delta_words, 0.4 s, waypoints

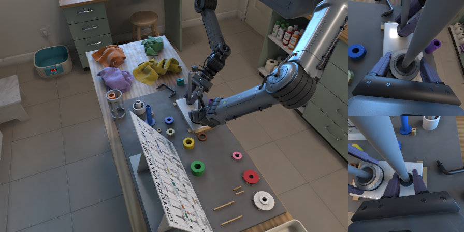R 54 858 917, -60 68 -42, -58 0 81, 34. L 94 859 818, -12 68 73, 98 -1 17, 73. Base. Camera 1697, -2 73 68, 100 2 0

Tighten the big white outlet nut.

R right 1 away 1 cw 20 close 8 L left 1 near 2 cw 20 close 9 B500500500
